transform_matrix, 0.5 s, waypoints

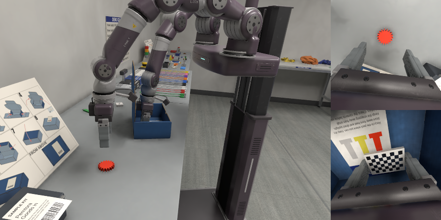R 388 36 25, 9 1 -100, -1 100 1, 79. L 533 321 121, -1 0 -100, 0 100 0, 84. Base. Camera 463 995 478, -16 -92 -36, -99 15 6
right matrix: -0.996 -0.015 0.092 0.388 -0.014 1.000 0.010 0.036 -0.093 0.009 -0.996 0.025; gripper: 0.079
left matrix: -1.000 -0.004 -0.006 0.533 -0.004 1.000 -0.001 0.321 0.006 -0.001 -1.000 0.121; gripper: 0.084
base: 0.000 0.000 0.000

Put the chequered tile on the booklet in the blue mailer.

right matrix: -0.996 -0.015 0.092 0.387 -0.014 1.000 0.010 0.035 -0.092 0.009 -0.996 0.022; gripper: 0.071
left matrix: -1.000 -0.004 -0.006 0.533 -0.004 1.000 0.000 0.321 0.006 0.000 -1.000 0.121
